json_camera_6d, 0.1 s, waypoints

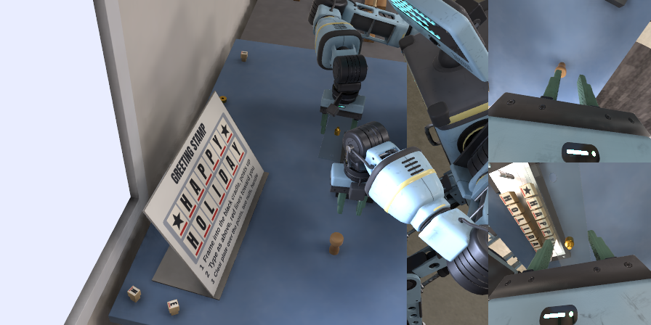R 261 -86 1452, -2 72 69, -96 -21 19, 67. L 244 106 1199, -2 71 70, 99 9 -7, 32. Base. Camera 1033, 2 -72 -69
{"right": {"position": [0.261, -0.086, 1.452], "rotation": [-0.278, 0.660, -0.697, -0.960, -0.209, 0.185], "gripper": 0.067}, "left": {"position": [0.244, 0.106, 1.199], "rotation": [0.111, -0.694, 0.711, 0.994, 0.091, -0.067], "gripper": 0.032}, "base": [0.000, 0.000, 0.000]}

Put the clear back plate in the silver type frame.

{"right": {"position": [0.317, -0.054, 1.424], "rotation": [-0.291, 0.654, -0.698, -0.956, -0.216, 0.196], "gripper": 0.054}, "left": {"position": [0.244, 0.106, 1.199], "rotation": [0.116, -0.688, 0.717, 0.993, 0.092, -0.073], "gripper": 0.032}, "base": [0.000, -0.001, 0.001]}
